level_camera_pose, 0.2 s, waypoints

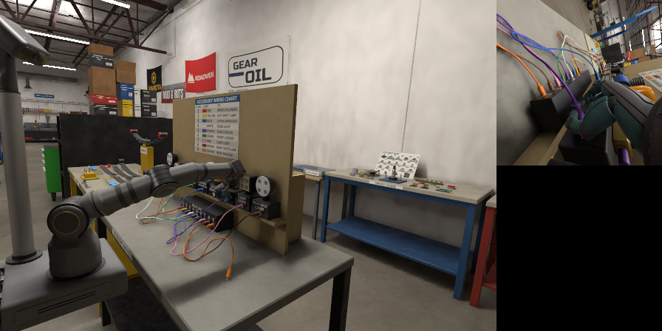R -96 343 1156, 19 92 35, -77 -9 64, 4, tips 19 27 90, 15 51 92, 5 38 52. Base. Camera 1383, 1 15 99, 100 -4 0
R476586539519592535423491564004t500500500i500500500m500500500 B500500500

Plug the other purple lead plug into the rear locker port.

R476586539519592535423491563007t500498500i500501499
